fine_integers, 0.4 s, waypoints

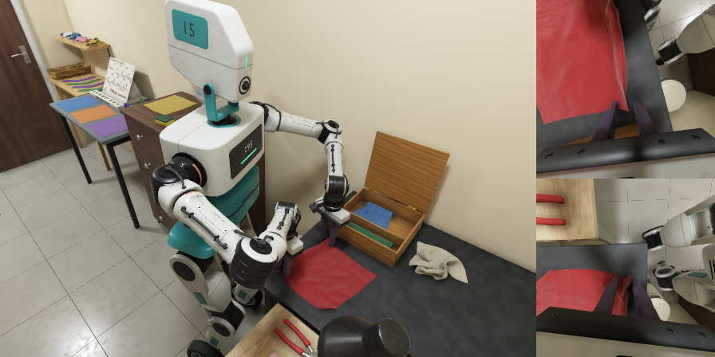R 300 -65 23, -1 -1 -100, -89 46 1, 34. L 403 130 23, 0 0 -100, -89 46 0, 34. Base. Camera 543 -704 883, -35 74 -58, 91 42 0
29961,-6516,2288,16199,-26756,15,3400,40293,12994,2304,16294,-26841,24,3397,0,0,0

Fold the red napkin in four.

29883,-6359,4402,16204,-26760,20,3400,40136,13064,4489,16287,-26846,13,3397,0,2,-3
